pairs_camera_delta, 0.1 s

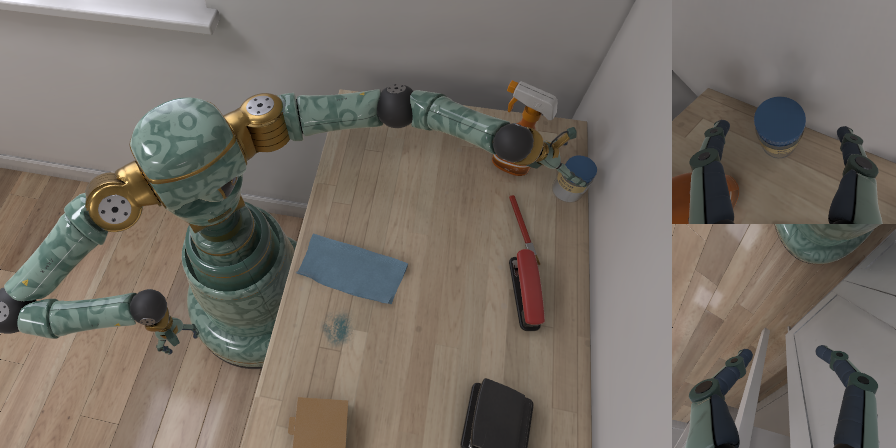R -333 258 1129, 13 58 80, 84 -50 22, 50, tips 0 -31 97, 0 30 97. L 454 -118 1000, 84 14 52, 16 86 -48, 83, tips 0 49 96, 0 -48 97. Camera 1829, -5 -48 -88

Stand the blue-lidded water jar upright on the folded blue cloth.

R: position x=+0 y=+0 z=+0 thumb thumb_x=+0 thumb_y=+0 thumb_z=+0 index index_x=+0 index_y=+0 index_z=+0 | L: position x=-1 y=+0 z=+0 rotation rx=+0.0 ry=-0.1 rz=+0.0 thumb thumb_x=+0 thumb_y=+0 thumb_z=+0 index index_x=+0 index_y=+0 index_z=+0
